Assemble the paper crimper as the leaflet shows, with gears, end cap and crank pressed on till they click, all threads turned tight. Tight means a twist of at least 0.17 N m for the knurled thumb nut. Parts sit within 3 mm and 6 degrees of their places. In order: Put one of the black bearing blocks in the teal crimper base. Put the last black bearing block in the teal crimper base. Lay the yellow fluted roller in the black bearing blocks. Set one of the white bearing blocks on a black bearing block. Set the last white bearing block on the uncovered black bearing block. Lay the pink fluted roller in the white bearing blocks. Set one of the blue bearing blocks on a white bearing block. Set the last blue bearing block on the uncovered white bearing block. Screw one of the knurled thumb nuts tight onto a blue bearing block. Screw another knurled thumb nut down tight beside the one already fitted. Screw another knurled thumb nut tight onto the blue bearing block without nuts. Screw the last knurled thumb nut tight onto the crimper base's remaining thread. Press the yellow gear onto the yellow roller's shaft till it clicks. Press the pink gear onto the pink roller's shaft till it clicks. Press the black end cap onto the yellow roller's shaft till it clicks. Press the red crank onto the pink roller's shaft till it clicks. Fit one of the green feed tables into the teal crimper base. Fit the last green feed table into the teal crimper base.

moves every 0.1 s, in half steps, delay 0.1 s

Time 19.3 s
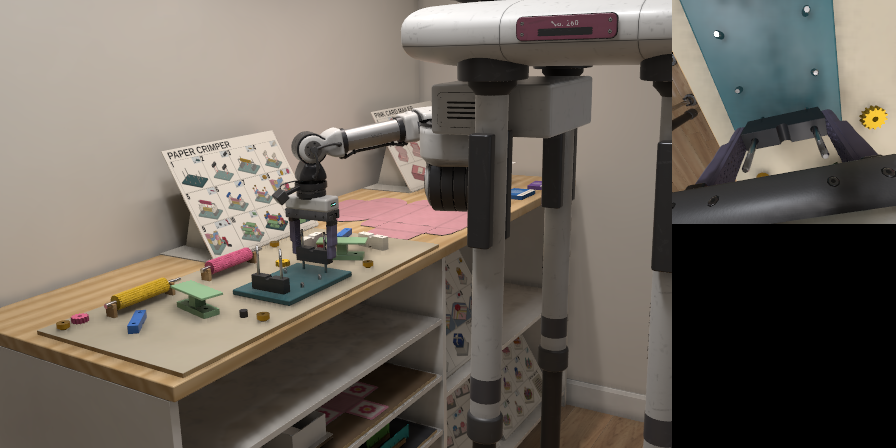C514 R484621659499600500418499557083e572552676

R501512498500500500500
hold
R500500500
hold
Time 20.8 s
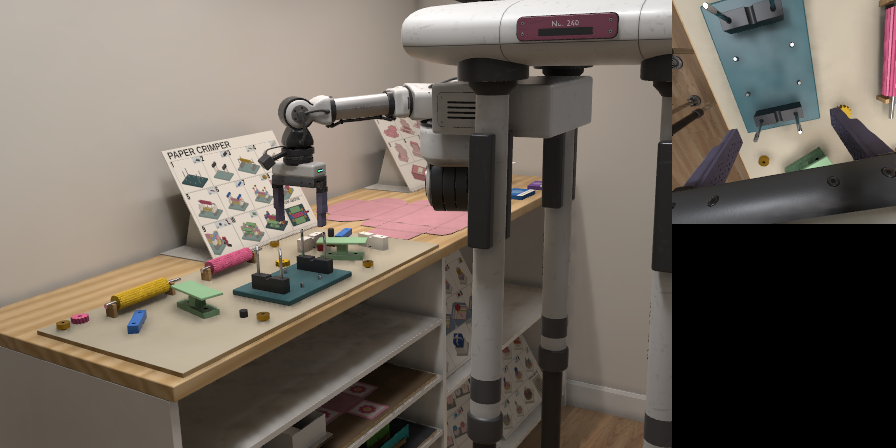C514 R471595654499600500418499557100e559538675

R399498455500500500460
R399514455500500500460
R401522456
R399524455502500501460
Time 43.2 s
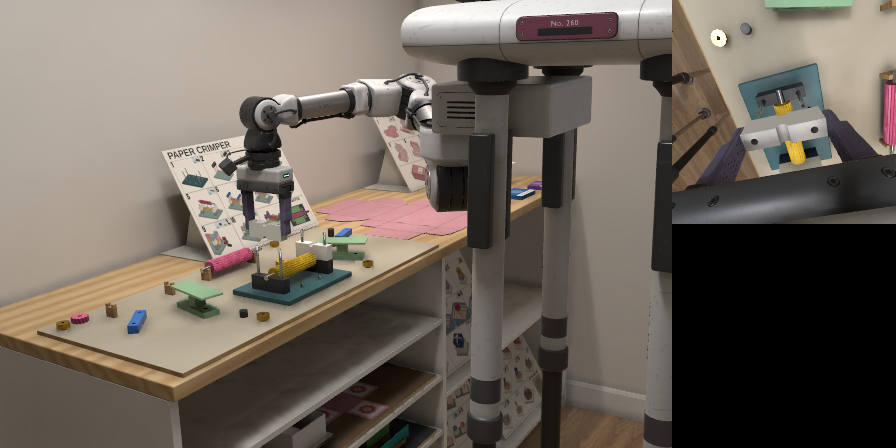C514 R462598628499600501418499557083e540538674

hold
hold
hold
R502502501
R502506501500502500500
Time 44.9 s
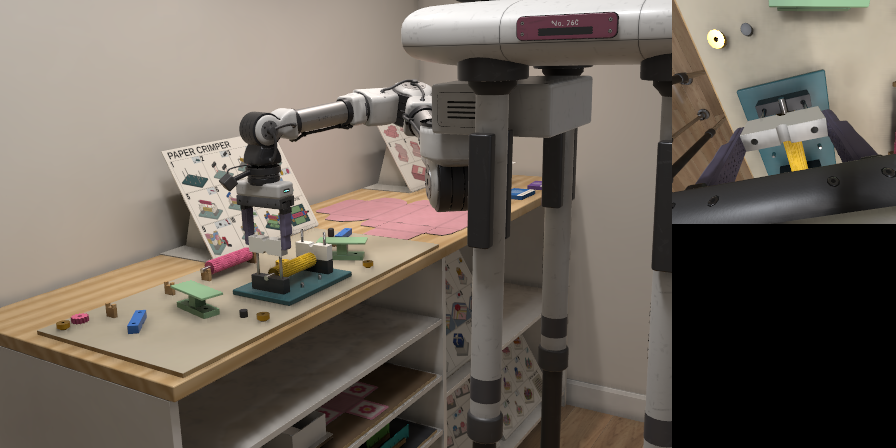C514 R462607628499600500418500558083e539542675

R500548497
R498542499
R498532499500500500517
R500518497
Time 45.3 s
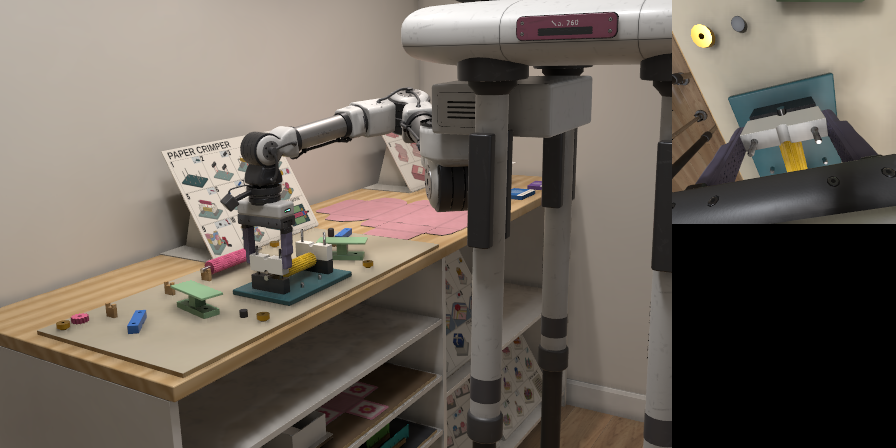C514 R462615628500600500418500557083e537546676

R498508499
R500502500
hold
hold
hold
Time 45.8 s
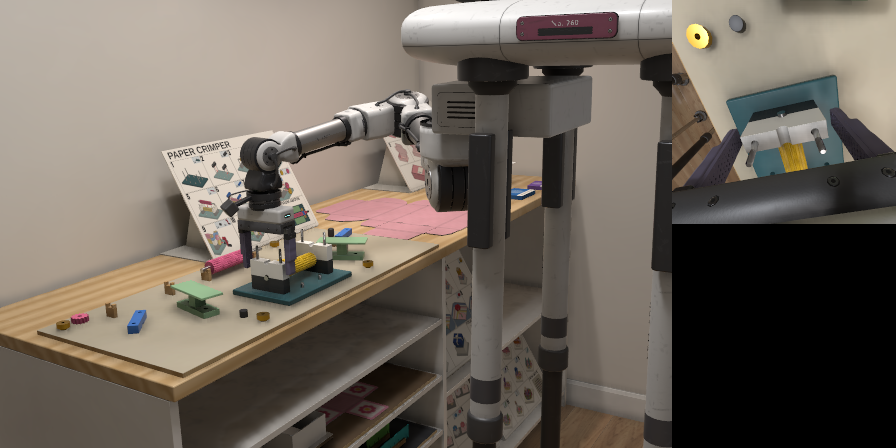C514 R462616628500600500418500557100e537546676

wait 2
R499470502
R498438503
R489418519
R476420537500500500460
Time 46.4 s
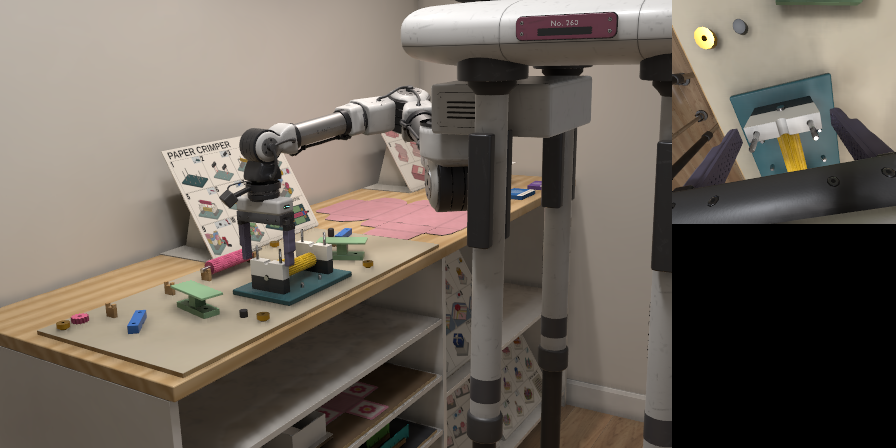C514 R462607629500600500418500557100e539541675

R460450560500500500460
R449486579500500500460
R443514590500500500460
R442526591502500501473
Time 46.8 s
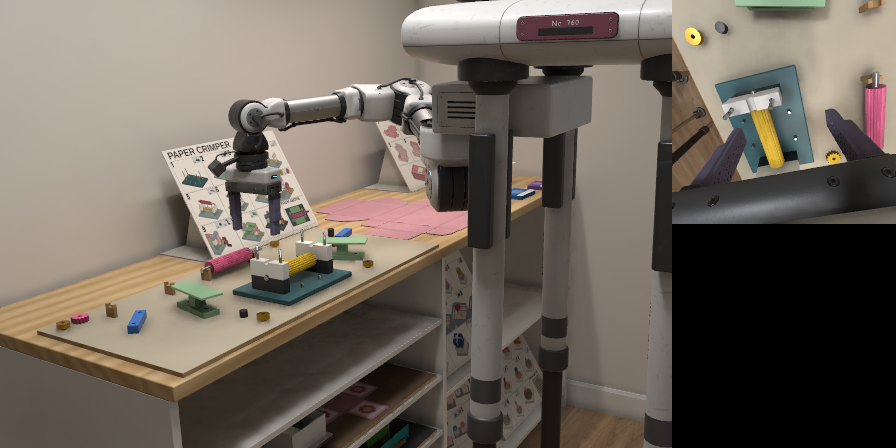C514 R453598643499600500418500558076e536542675

R442532589
R442534589
R442534589
R445534584502498501500
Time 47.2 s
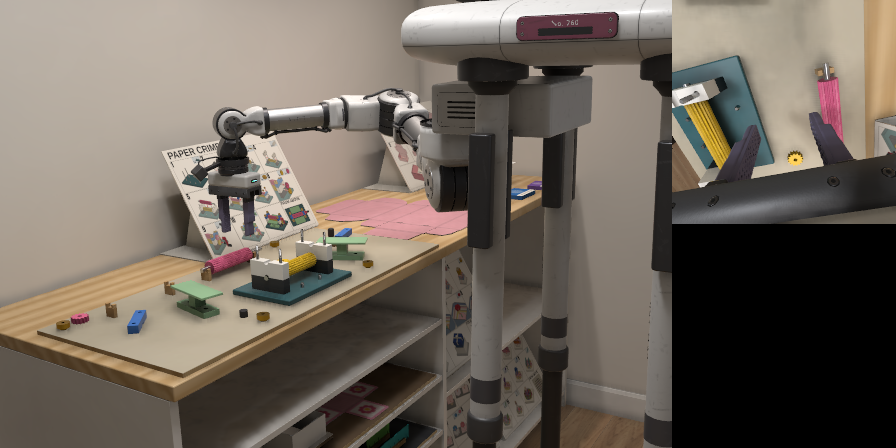C514 R441605662500600500418500558056e529548675

R459538561
R475540539
R488528516
R497510505
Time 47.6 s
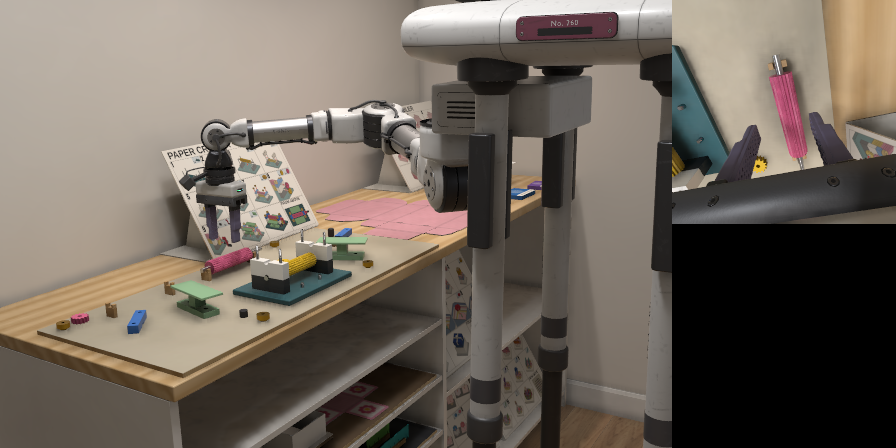C514 R433612674499600500418499557056e523553674

hold
hold
R499518502
R499536502
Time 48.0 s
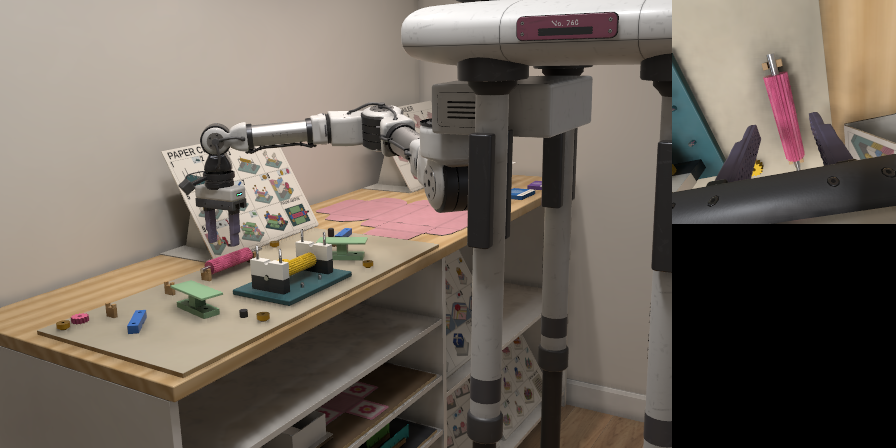C514 R433613674499600501418499557056e523553674

R500544500
R500542500498500499500
R500538500
R500532500500500500460
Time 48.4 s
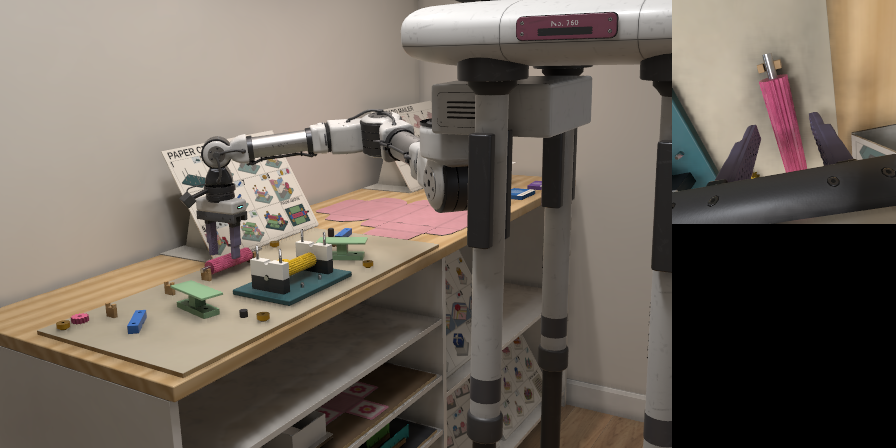C514 R433623674500600500418500557056e523558674

R500520500500500500460
R500506500500500500460
hold
R500500500500500500460
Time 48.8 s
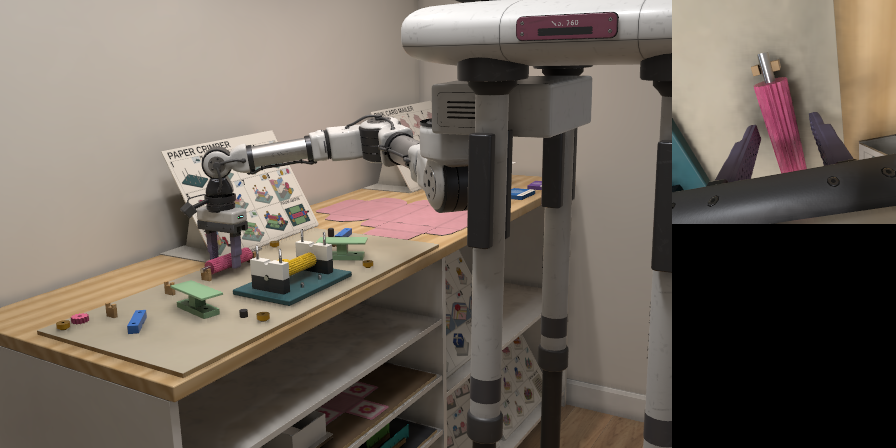C514 R433626674500600500418500557043e523559675

R500500500500500500464
hold
hold
hold
R500478500
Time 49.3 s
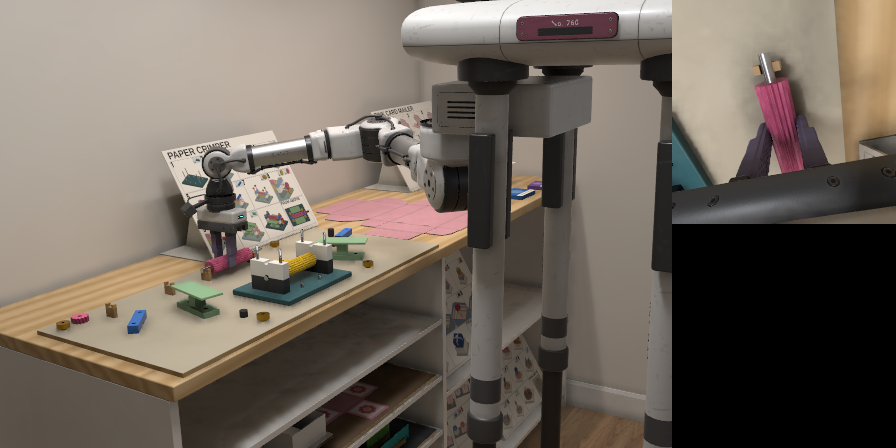C514 R433626674500600500418500557028e523559675

R504454498
R516432487
R533422474
R553434457
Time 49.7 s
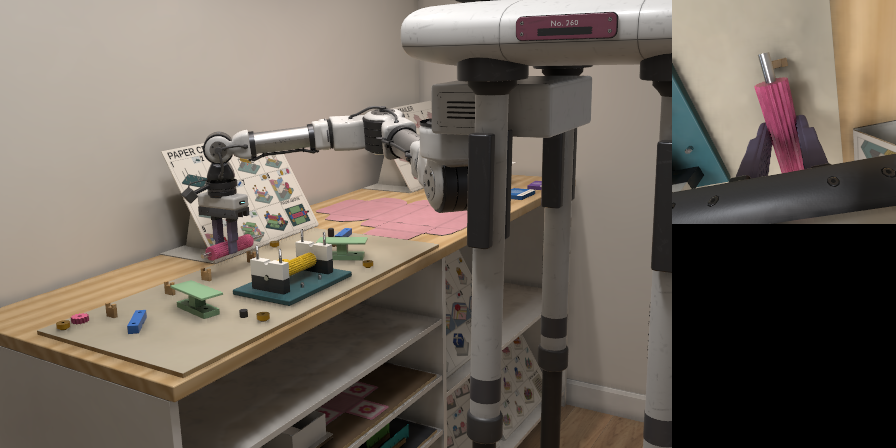C514 R438611670499600501418499557028e527552675

R569454441
R576466434
R579468434
R579470434
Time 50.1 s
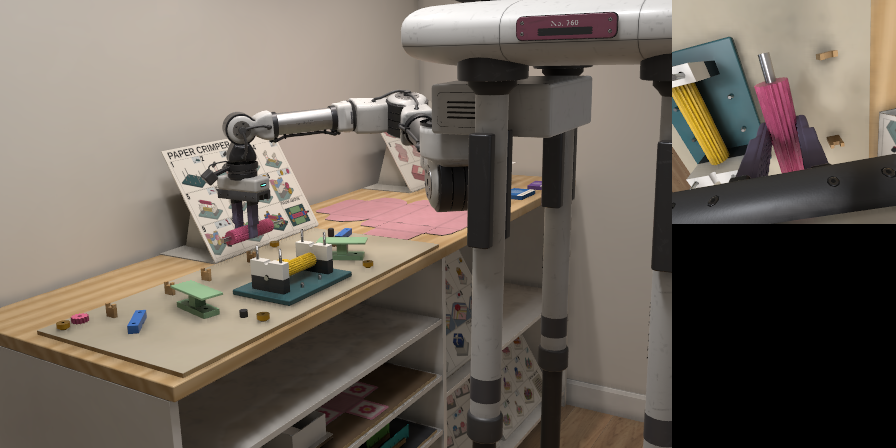C514 R454604656499600501418499557028e540545676

R579472434
R579482434
R573496439
R550520457
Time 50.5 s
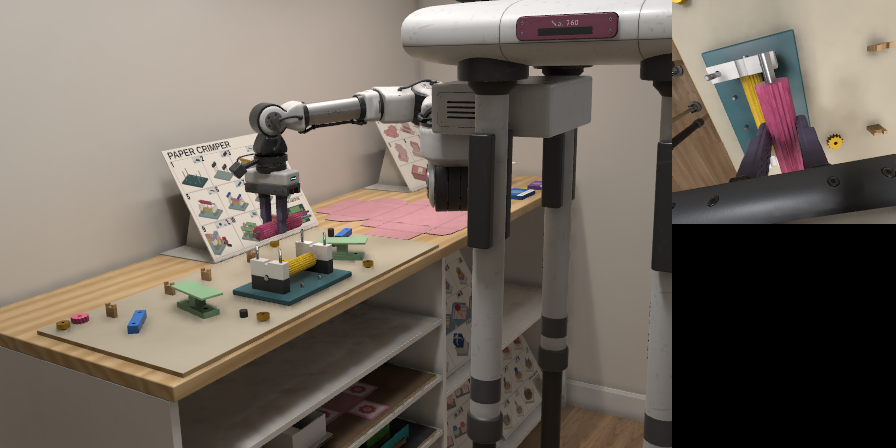C514 R470601643499600501418499557028e553541676

R523538477
R507530493
R501510498
hold
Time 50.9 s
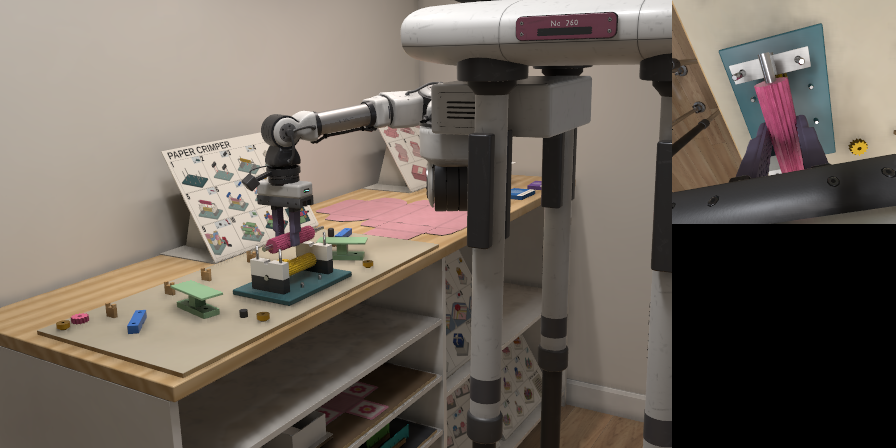C514 R471606641500600500418500557028e554543677

hold
hold
R500502500502500501500
R500504500
R500508500
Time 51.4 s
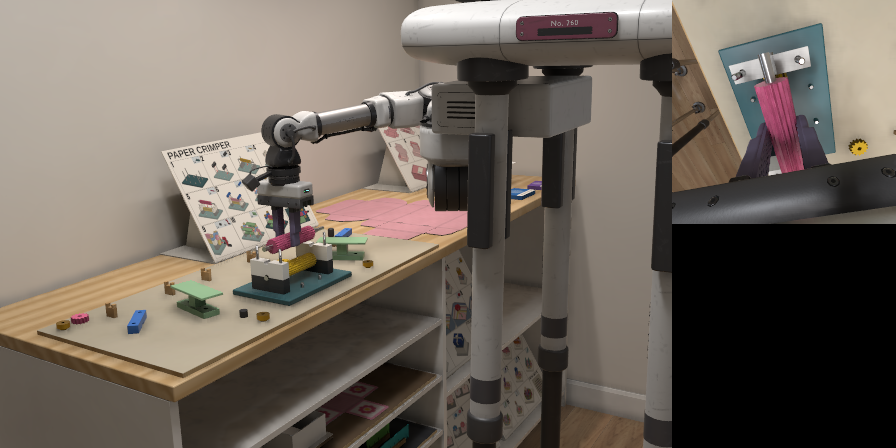C514 R471607641499600501418499557028e554543677

R500508500
R500508500
R500508500
R500510500
